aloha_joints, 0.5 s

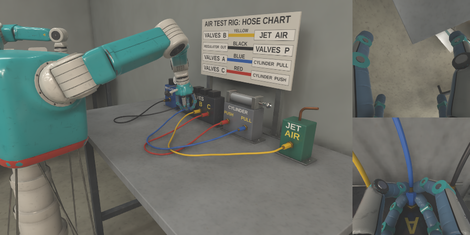R joints 107 42 -118 68 114 -58 16, 623 -240 55, 20 -6 -98, 90 41 16, 13, tips 0 -11 120, 11 0 120, 0 15 122, -15 0 122. L joints 104 89 -87 123 -69 86 -36, 371 326 170, 0 0 -100, 0 -100 0, 126, tips 0 73 123, 73 0 123, 0 -73 123, -73 0 123. Torso joints 384. Base. Camera -329 -869 385, 77 56 -31, 59 -81 -1
[1.817, 1.556, -1.512, 2.149, -1.204, 1.507, -0.632, 1.00, 0.000, 0.073, 0.123, 0.073, 0.000, 0.123, 0.000, -0.073, 0.123, -0.073, 0.000, 0.123, 1.862, 0.727, -2.056, 1.190, 1.989, -1.008, 0.271, 0.11, 0.000, -0.011, 0.120, 0.011, 0.000, 0.120, 0.000, 0.015, 0.122, -0.015, 0.000, 0.122, 0.384, 0.000, 0.000, 0.000]

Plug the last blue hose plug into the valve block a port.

[1.817, 1.555, -1.512, 2.147, -1.204, 1.507, -0.633, 1.00, 0.000, 0.073, 0.123, 0.073, 0.000, 0.123, 0.000, -0.073, 0.123, -0.073, 0.000, 0.123, 1.863, 0.728, -2.057, 1.193, 1.990, -1.010, 0.275, 0.36, 0.000, -0.028, 0.124, 0.029, 0.000, 0.124, 0.000, 0.029, 0.124, -0.029, 0.000, 0.123, 0.384, 0.000, 0.000, 0.001]
